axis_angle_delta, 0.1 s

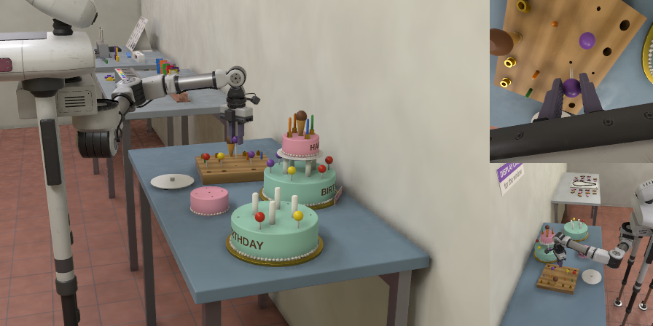R 724 234 130, 0 0 -100, 55 -83 0, 24. Base. Camera 147 -1759 709, 28 91 -30, 96 -29 0

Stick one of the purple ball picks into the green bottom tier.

position: -0.6 -3.6 3.9; rotation: 0.16 0.76 -0.63 0.1; gripper: 1.5
base: 0.0 0.0 0.0
